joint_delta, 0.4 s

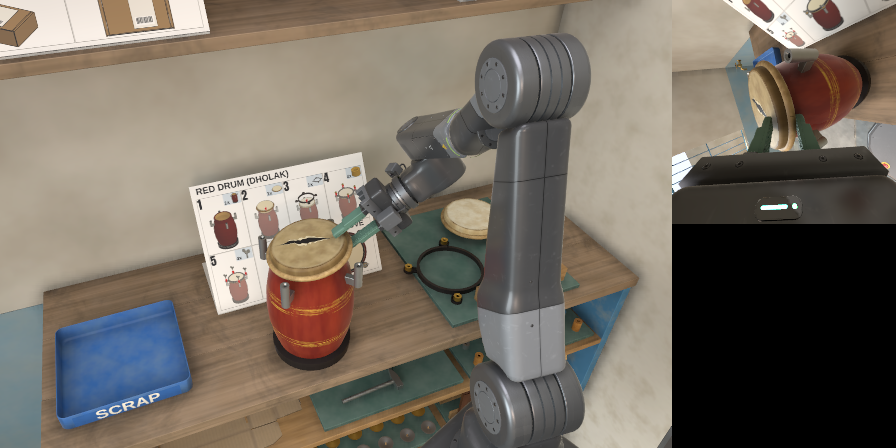R joints 26 27 94 57 68 156, 498 -57 286, 39 68 -62, -30 -54 -78, 33. Torso joints 474. Base. Camera -112 510 967, 59 -52 -62, -66 -75 0

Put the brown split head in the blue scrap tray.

R564545505626604391490 B500500500
